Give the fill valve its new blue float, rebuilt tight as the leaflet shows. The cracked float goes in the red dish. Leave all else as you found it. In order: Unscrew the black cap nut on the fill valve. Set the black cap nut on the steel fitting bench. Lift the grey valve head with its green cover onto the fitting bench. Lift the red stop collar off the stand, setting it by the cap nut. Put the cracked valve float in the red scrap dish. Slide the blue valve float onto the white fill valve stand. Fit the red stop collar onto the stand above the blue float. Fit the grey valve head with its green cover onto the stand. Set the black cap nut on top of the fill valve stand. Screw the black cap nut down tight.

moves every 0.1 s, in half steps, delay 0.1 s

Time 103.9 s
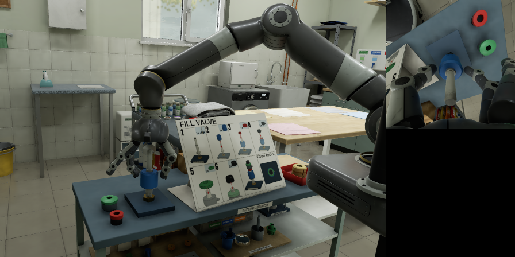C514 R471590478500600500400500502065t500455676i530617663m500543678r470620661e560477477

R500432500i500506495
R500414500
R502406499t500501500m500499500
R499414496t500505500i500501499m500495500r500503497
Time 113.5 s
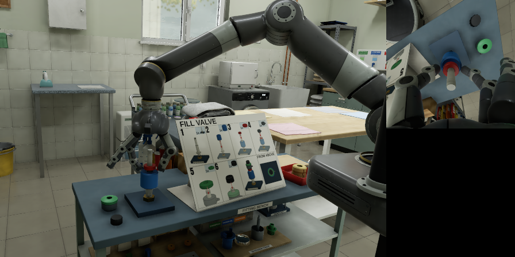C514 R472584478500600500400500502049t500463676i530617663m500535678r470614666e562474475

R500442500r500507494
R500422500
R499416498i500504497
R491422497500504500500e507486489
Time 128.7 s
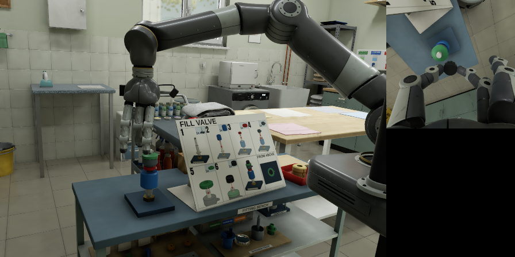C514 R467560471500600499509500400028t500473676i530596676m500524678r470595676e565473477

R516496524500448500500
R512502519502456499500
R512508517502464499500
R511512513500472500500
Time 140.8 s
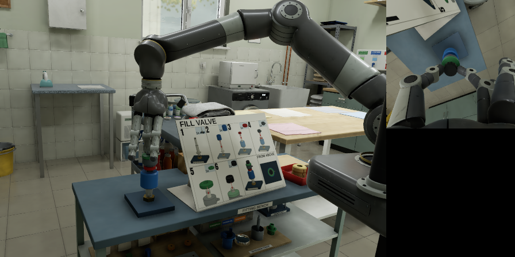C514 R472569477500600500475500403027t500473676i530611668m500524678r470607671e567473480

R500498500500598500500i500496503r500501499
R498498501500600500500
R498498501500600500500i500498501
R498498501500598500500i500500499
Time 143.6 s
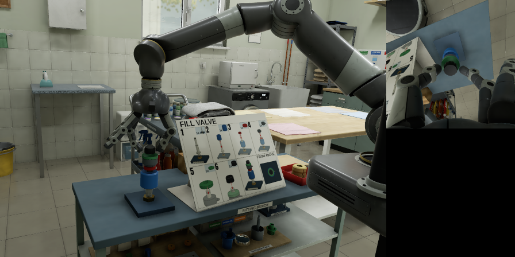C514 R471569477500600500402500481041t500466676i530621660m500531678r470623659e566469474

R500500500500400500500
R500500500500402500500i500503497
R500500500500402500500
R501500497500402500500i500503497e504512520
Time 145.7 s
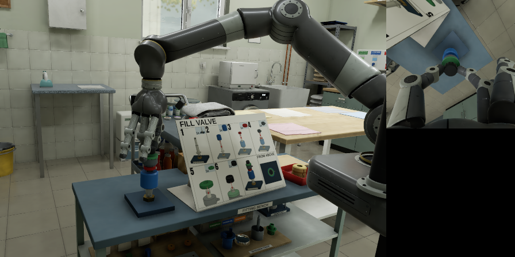C514 R472569477500600500451500413028t500473676i530608670m500525678r470609670e566472478

R498498501500598500500
R499500503500598500500i500495502m500483494r500496502
R501498502500600500500i500494503r500496502
R501498502500600500500i500493503r500496502
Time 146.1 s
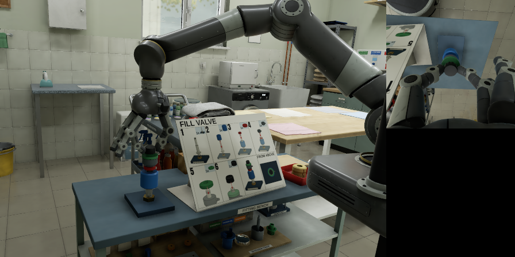C514 R472569477500600499404500471028t500473676i530601673m500525678r470602673e566470475

R501500502500600500500i500494503r500496502
R501498502500600500500e496492487
R501498504500600500500
R501500504500600500500i500498501r500498501
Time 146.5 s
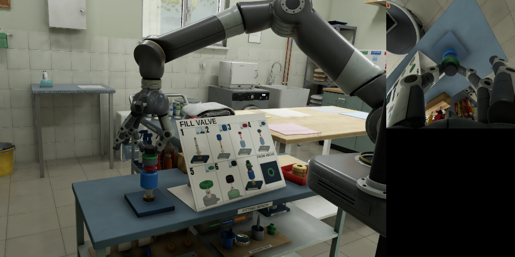C514 R471569477500600499411500546028t500473676i530596676m500524678r470598675e565468471

R501498504502598499500t500510497m500486495
R503498503500598500500t500504499i500499500m500494498r500499500
R503500503500598500500t500499500i500501500m500501500r500501500
R503498503500566500500t500498500m500502500
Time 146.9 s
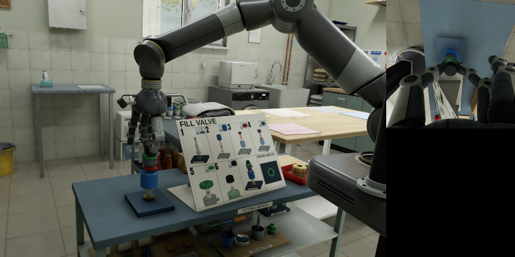C514 R471569477500600500459500591029t500473676i530594676m500525678r470597676e564467467

R503498501500524500500t500497500m500503500
R501500502t500497500m500504500
Rt500496499i500512493m500505500r500510494
Rt500496499i500516491r500517489
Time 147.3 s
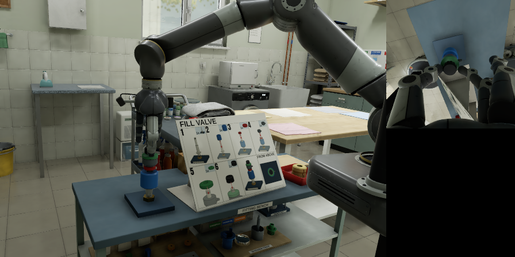C514 R472569478500600500478500598036t500469676i530596676m500529678r470599675e564466465

R502500499500490500500i500516490r500518488
R501500497500452500500t500499500i500516489r500516488
R499500498500416500500i500513490r500511491
R500500500500402500500i500510492e504510526
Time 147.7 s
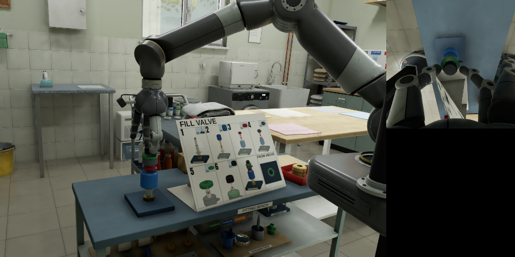C514 R472569478500600500446500584042t500466675i530619662m500531678r470621661e564467467

R500500500500400500500
R502500499500402500500i500503497r500502498
R500500500500402500500
R500500500500400500500
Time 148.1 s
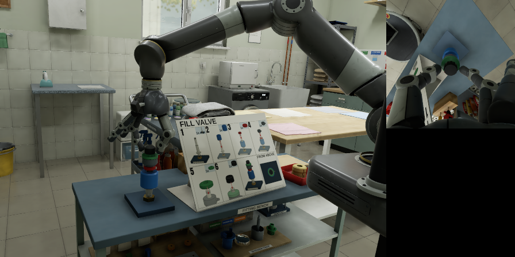C514 R472569478500600500403500523042t500466676i530624657m500531678r470624657e565469472

R500500500500400500500
R502500499500402500500
R502500499500402500500e503512522
R502498499500400500500
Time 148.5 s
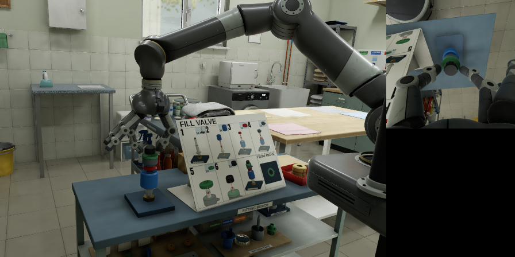C514 R472569477500600500414500448042t500466676i530625657m500531678r470625657e566471476

R500500500500402500500
R499500498500402500500
R500500500502402499500
R503500501502400499500
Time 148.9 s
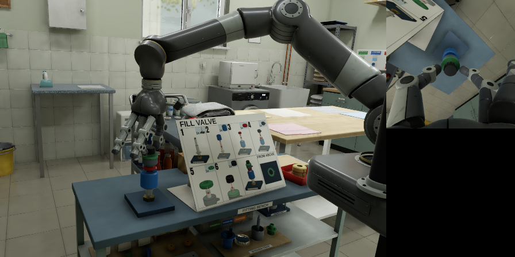C514 R472569478500600500474500403042t500466676i530625657m500531678r470625657e567473480

R501500497500400500500t500504500m500496500e502514520
R500500500500402500500
R501500502500412500500t500504500m500496500
R500500500500448500500t500504500m500496500
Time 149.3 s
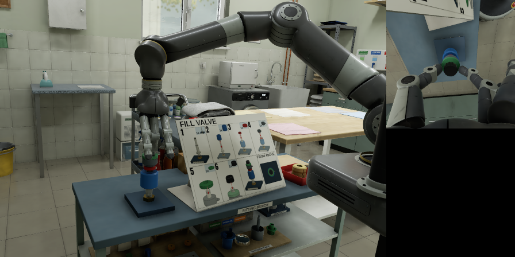C514 R472569478500600500539500408036t500469675i530625657m500528678r470625657e567475483

R500500500500484500500t500504500m500496500
Rt500504500m500496500
Rt500500501m500499500
Rt500504499i500497503m500493498r500497503
R502500499500510500500t500508497i500493506m500486495r500493506
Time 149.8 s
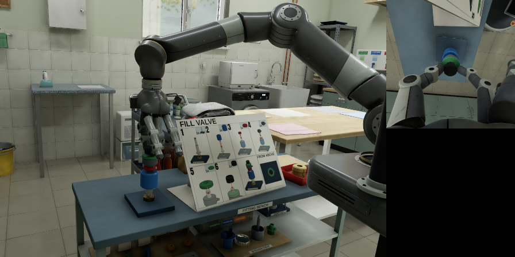C514 R472569478500600500553500415031t500471676i530625657m500526678r470625657e567475484

R500500500500548500500t500511496i500493506m500483494r500493506
R500500500500584500500i500492506r500492506
R500498500500598500500t500511497i500492506m500483495r500492506
R500498500500598500500i500492506r500492506e496494489
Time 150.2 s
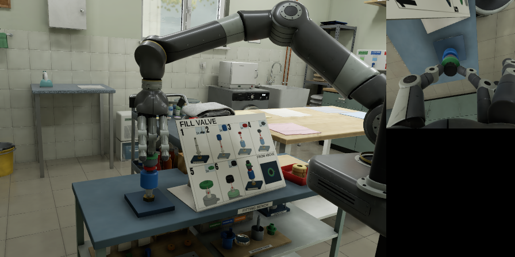C514 R472569477500600500501500400028t500473675i530615665m500524677r470615665e567473481

R500498500500600500500i500492505m500483494r500492505
R499500503500600500500i500492505r500492505
R499500503500598500500i500492505r500492505
R499498503500600500500i500492505r500492505
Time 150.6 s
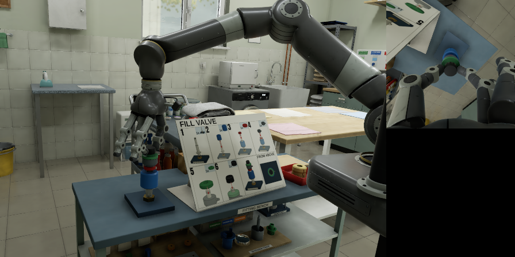C514 R472569477500600500432500427028t500473675i530606671m500524678r470606671e566472478

R501500502500600500500i500492505r500492505
R501500504500600500500
R501500504500598500500e500492487
R501500504501600502500
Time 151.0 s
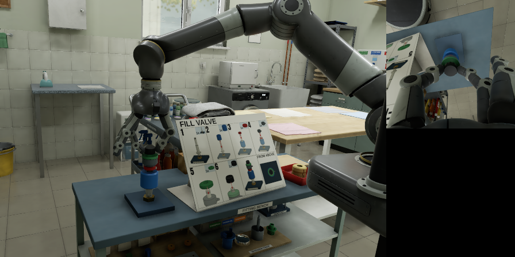C514 R471569477500600500401500486028t500473675i530598675m500524678r470599675e565470474

R501500504500600500500i500500499r500501499
R501500504500600500500
R504500505500600500500
R504500505500598500500t500507498i500499500m500488496r500499500
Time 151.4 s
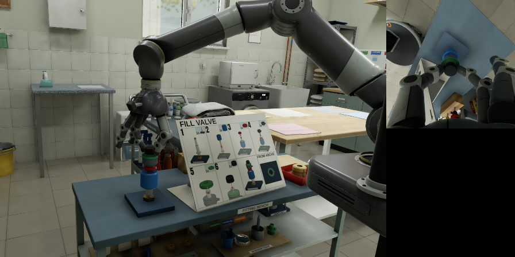C514 R471569477500600500426500567028t500473676i530598675m500524678r470599675e564468469

R503500503500598500500t500502499i500499501m500496499r500499501
R505500503500590500500t500499500i500500501m500501500e498494486
R505500503500554500500t500498500m500502500
Rt500497500m500503500
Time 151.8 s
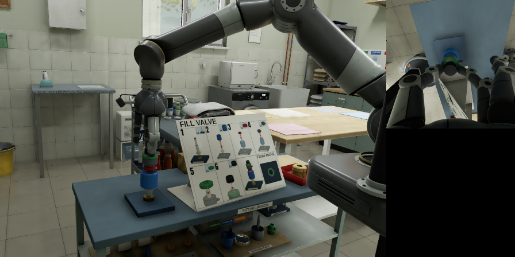C514 R472569478500600499478500597031t500471676i530598675m500526678r470598676e564466466

Rt500496500i500501499m500505500r500502499
Rt500496500i500513492m500505500r500513492
Ri500515491r500514491
R499500498500480500500i500516490r500515491
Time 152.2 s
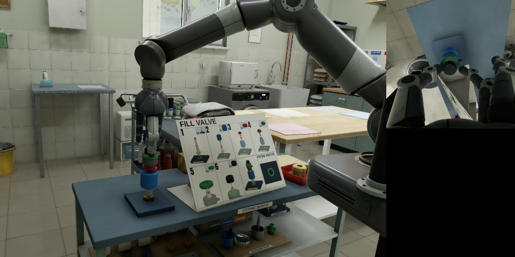C514 R472570478500600500478500598040t500467676i530607670m500531678r470607670e564466466

R499500498500440500500i500515489r500514489
R500500500500410500500i500512490r500513490
R501500502500402500500i500509493
R500500500500402500500
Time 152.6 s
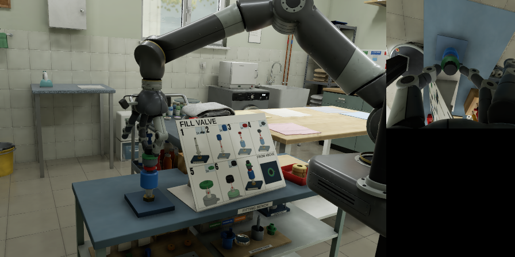C514 R472570478500600500427500568042t500466676i530622659m500531678r470623658e565468469

R500500500500400500500i500502498r500501499
R502498499500400500500
R502498499500402500500e505510523
R500500500500402500500r500501499
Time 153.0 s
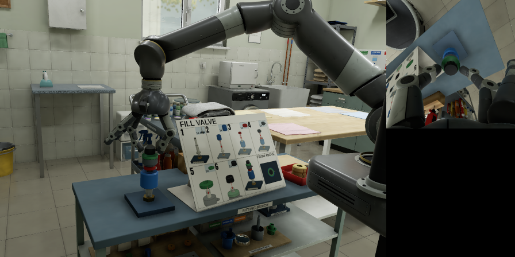C514 R472569478500600500400500498042t500466676i530624657m500531678r470624658e566469474

R500502500500400500500
R500500500500400500500
R501500497500402500500
R502500499500402500500
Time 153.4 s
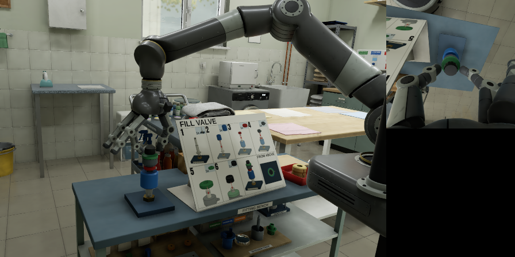C514 R472569478500600500423500436042t500466676i530624657m500531678r470625657e566471477

R502500499500402500500
R500500500500402500500e504512520
R500500500500400500500
R501500502500400500500t500505500m500496500
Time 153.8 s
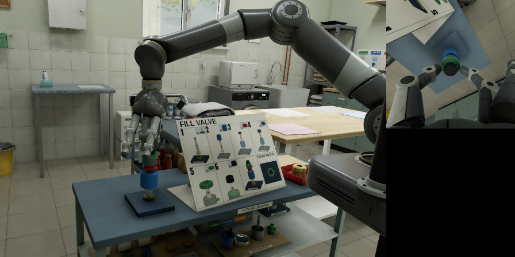C514 R472569477500600499490499401042t500466676i530624657m500531678r470625657e567473481

R501500502501402502500
R502500499500422500500t500505500m500496500
R502500499500460500500t500505500m500496500
Rt500505500m500496500
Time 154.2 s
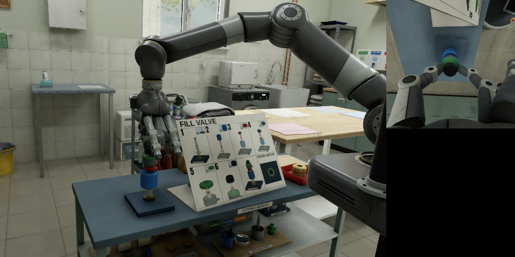C514 R472569478500600500552500414033t500470676i530624657m500527678r470625657e567475484

Rt500499500m500496500
Rt500499500m500499500
Rt500507498i500498502m500491497r500498502
R500500500500520500500t500516495i500495505m500481493r500493506
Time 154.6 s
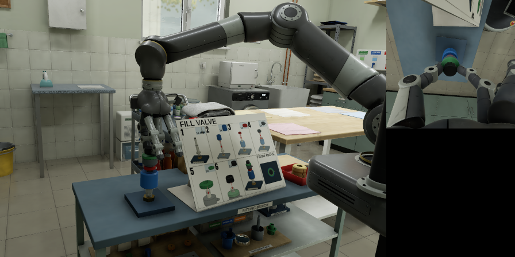C514 R472569477500600499553500415031t500470676i530624657m500525678r470625657e568475484

R498500501500558500500t500522492i500493506m500473488e498498494
R500498500500588500500i500492506m500473489r500493506
R500498500500598500500i500492506m500472489r500492506
R498498501500598500500i500492506r500492506
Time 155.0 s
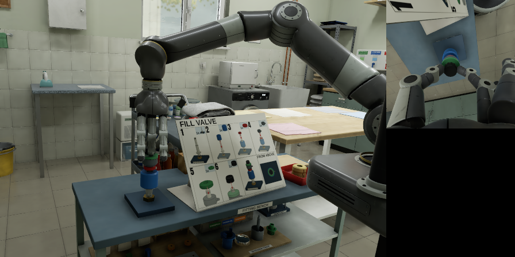C514 R472570477500600500506500400027t500474675i530616664m500524677r470618663e567474482

R498498501500596500500i500492505r500492506e496492487
R499498503500596500500i500492505r500492505
R499498503500598500500i500492505
R499498503502598499500i500492505r500497502
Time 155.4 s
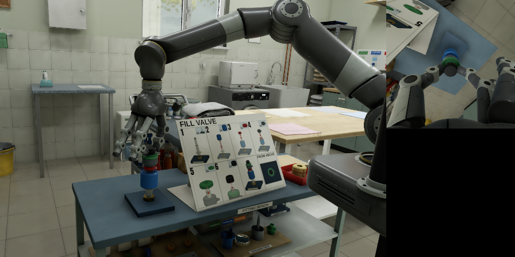C514 R472570477500600499437500423027t500474675i530607670m500524677r470607670e567472479

R499498504502596499500i500492505r500496502
R499498504500592500500e499494490
R499498504500582500500
R502498506500570500500i500499500r500497502
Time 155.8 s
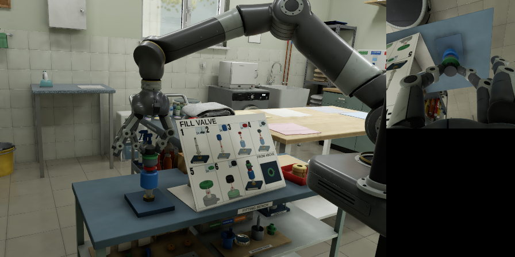C514 R472570477500600500400500491027t500474675i530599675m500524677r470602673e565470474

R502498506501562502500r500496502
R502498506500554500500
R502498506500548500500i500498501r500499500
R502498506502546499500i500497501m500472488r500499500
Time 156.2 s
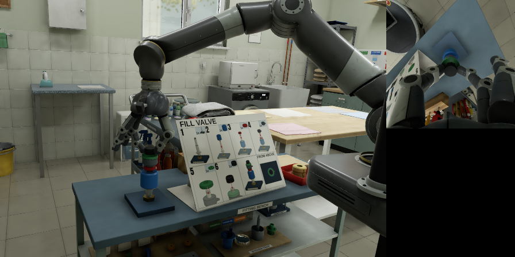C514 R471570477500600499404500529027t500474675i530598675m500524677r470598675e565469472

R504498505502546499500r500498500
R504498505500546500500
R504498507500546500500i500499500r500497501
R504498507500536500500
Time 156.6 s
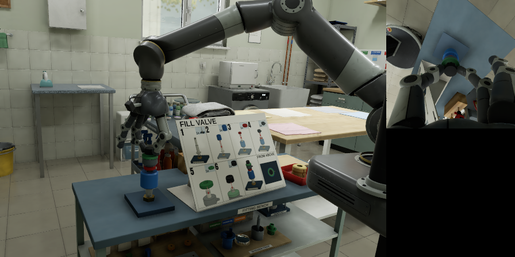C514 R471570477500600500423500564027t500474675i530595676m500524677r470596675e564468469

R504498505500518500500
hold
hold
R502500499500500500500
hold
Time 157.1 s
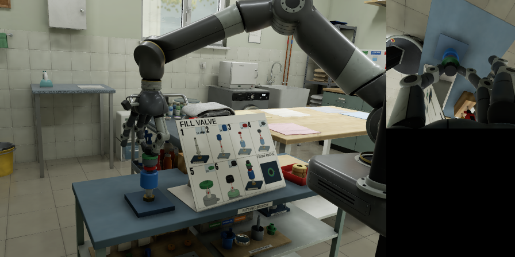C514 R471570477499600499428500569027t500474675i530594676m500524677r470595676e565468469

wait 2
R503498503t500517495m500474490
R504498505t500508498m500488496
R504498505t500499500m500500501
Rt500498500m500502500
Rt500497500m500503500
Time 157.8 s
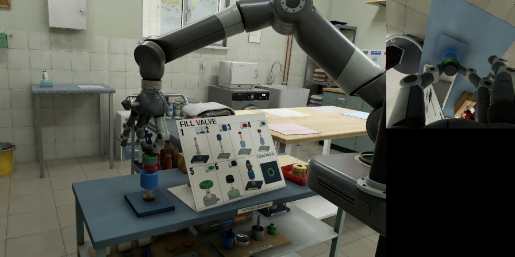C514 R471570477499600499428500569030t500472676i530594676m500526678r470595676e565468469

Rt500497499m500503499
Rt500495500i500511494m500506500r500511494
Rt500495500i500520489m500505500r500517491
R500498500t500497500m500503500r500517491
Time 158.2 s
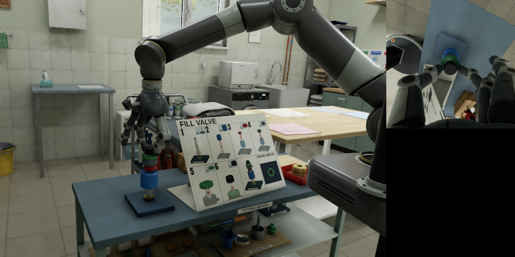C514 R472570478500600499428500570040t500467676i530603672m500531678r470603672e565467469

R500488500t500490500i500515491m500509500r500515490
R502472499t500483500i500512491m500517500r500514490
R506448498t500482500i500510492m500517500r500511491
R510428497m500512500r500507494
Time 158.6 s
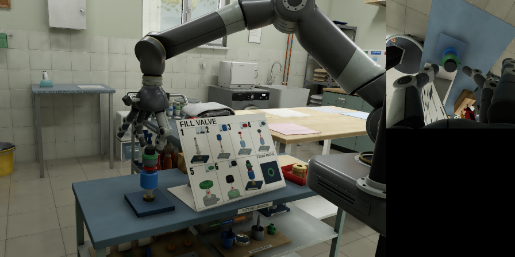C514 R472563478499600500428500570067t500454676i530621660m500545678r470623659e567465468

R525420492i500504497
R540422487t500497500
R541438489501500497500r500503497
R531458492
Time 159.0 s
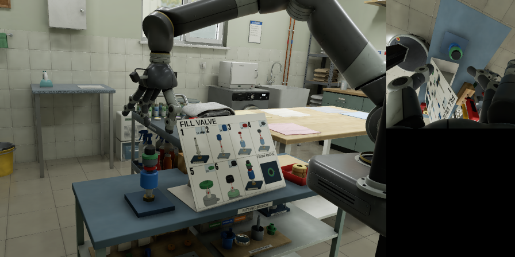C514 R479547476499600500428499569079t500448676i530625657m500550678r470620661e575456464

R517482495
R506494498r500503497
hold
Rr500503497
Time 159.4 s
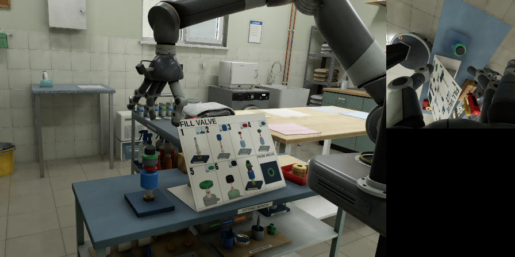C514 R481545475500600500428500569079t500448676i530625657m500550678r470618663e577455463

Rr500503497
Rr500503497
hold
Rr500505496
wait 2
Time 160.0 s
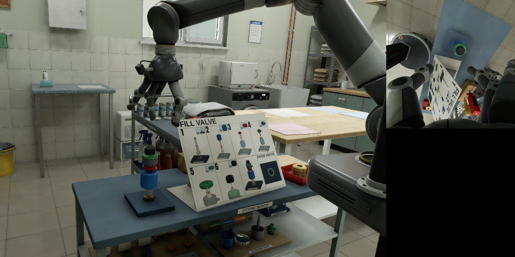C514 R481545475500600500428500569079t500448676i530625657m500550678r470616664e577455463

Rr500505496
Rr500505496
hold
hold
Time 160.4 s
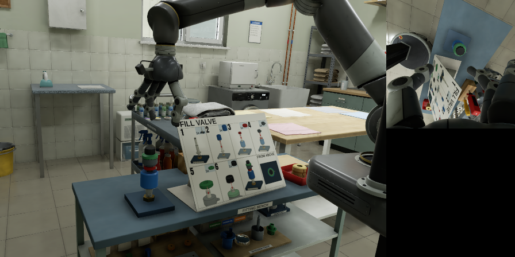C514 R481545475500600500428500569079t500448676i530625657m500550678r470623658e577455463

Rr500502498
hold
hold
hold
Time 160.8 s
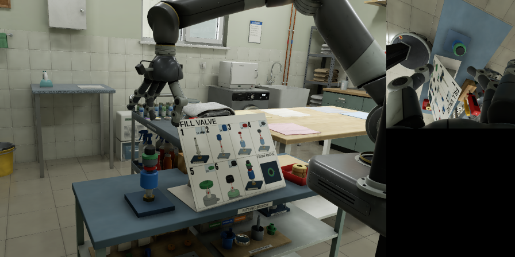C514 R481545475500600500428500569079t500448676i530625657m500550678r470623659e577455463

done
